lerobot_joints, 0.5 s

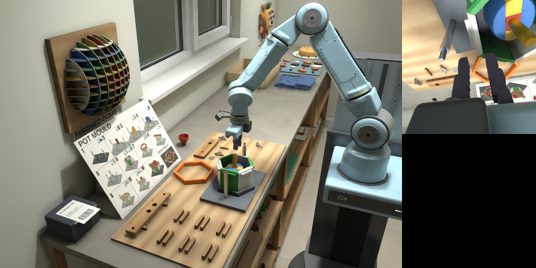R joints 98 31 25 118 -32 41 -156, 143 -430 160, 1 0 -100, 100 -5 1, 21. Torso joints 535. Base. Camera 1232 -65 784, -80 -38 -45, -42 91 -2
{"j1.pos": 98.1, "j2.pos": 31.0, "j3.pos": 24.5, "j4.pos": 118.1, "j5.pos": -31.9, "j6.pos": 40.6, "j7.pos": -156.5, "grip.pos": 29, "t1.pos": 535.1, "forward.pos": 0.0, "left.pos": 0.0, "turn_left.pos": 0.0}

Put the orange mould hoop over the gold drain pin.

{"j1.pos": 93.8, "j2.pos": 45.9, "j3.pos": 16.5, "j4.pos": 98.9, "j5.pos": -30.3, "j6.pos": 43.9, "j7.pos": -144.6, "grip.pos": 29, "t1.pos": 535.1, "forward.pos": -0.1, "left.pos": 0.1, "turn_left.pos": 0.0}
